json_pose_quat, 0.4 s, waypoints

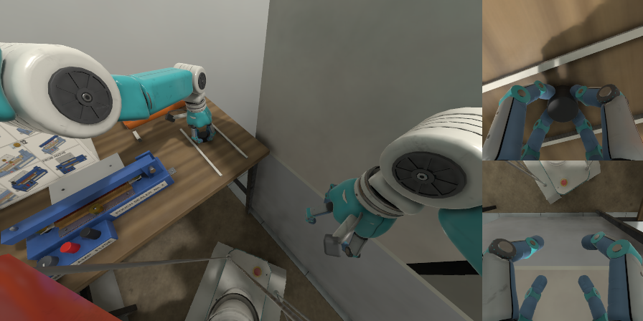R 283 -116 129, 0 -1 -100, 97 25 0, 61, tips 0 -37 123, 38 0 123, 0 37 123, -37 0 123. L 489 298 17, -2 1 -100, 10 100 1, 27, tips 0 21 123, 21 0 122, 0 -20 123, -20 0 123. Base. Head 20 55. Camera 144 25 455, 54 20 -82, 34 -94 0
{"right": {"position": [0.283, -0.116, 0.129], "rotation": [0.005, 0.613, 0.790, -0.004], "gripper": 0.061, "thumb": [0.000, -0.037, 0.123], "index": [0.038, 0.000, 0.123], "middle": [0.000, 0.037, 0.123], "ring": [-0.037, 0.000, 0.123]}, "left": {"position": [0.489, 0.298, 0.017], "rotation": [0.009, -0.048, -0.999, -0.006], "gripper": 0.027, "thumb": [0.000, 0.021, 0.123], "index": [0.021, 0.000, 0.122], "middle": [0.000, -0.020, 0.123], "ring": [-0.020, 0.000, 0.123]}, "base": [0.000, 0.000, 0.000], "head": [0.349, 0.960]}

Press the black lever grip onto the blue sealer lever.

{"right": {"rotation": [0.005, 0.609, 0.793, -0.004], "middle": [0.000, 0.038, 0.123]}, "left": {"position": [0.489, 0.298, 0.034], "rotation": [0.007, -0.049, -0.999, -0.007], "gripper": 0.013, "thumb": [0.000, 0.001, 0.112], "index": [-0.006, 0.000, 0.106], "middle": [0.000, 0.009, 0.105], "ring": [0.008, 0.000, 0.106]}, "base": [0.000, 0.000, 0.001]}
